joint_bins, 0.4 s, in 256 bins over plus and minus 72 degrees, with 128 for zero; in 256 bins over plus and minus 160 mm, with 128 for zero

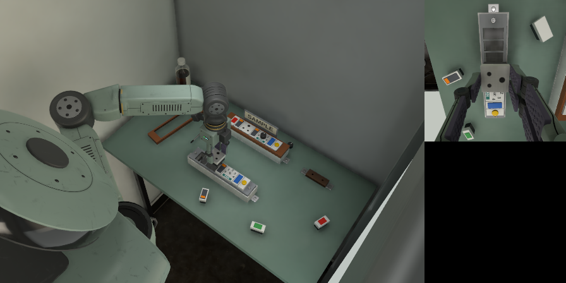R joints -74 108 88 117 73 84 -134, 641 97 111, 0 0 -100, 100 2 0, 41. Torso joints 605. Base. Camera 94 -374 1130, 45 40 -80, 65 -76 -1

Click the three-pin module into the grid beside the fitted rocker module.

126 126 130 129 131 127 128 65 128 128 128 128
